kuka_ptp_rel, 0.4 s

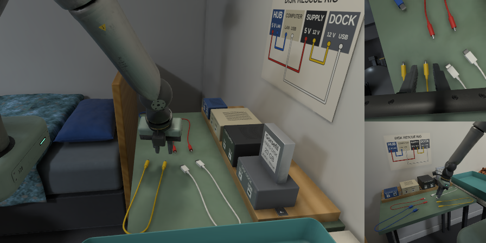R joints 35 45 41 121 -12 20 -71, 491 79 66, 9 40 -91, 98 -21 0, 28. Torso joints 529. Base. Camera 464 -546 455, 12 90 -43, 99 -13 1

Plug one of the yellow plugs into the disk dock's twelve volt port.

PTP_REL {A1 -1.72, A2 3.47, A3 -2.97, A4 -0.34, A5 -1.49, A6 -3.45, A7 -0.06}
